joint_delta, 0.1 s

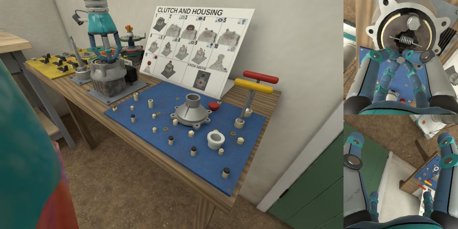R joints 121 70 -77 96 127 -109 -32, 383 -249 1301, 0 0 -100, 0 100 0, 126, tips 0 -73 123, 72 0 123, 0 72 123, -72 0 123. L joints 49 105 -74 102 -79 61 79, 332 583 933, 0 1 -100, 32 95 1, 11, tips 0 13 123, 12 0 122, 0 -12 123, -11 0 123. Torso joints 482. Base. Head 47 37. Camera 135 64 1089, 54 58 -61, 73 -68 0

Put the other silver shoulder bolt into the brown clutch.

R500500500500500500501500 L489499513500495502213489t500491496i490500494m500511494r510500495 B500500500 E500500
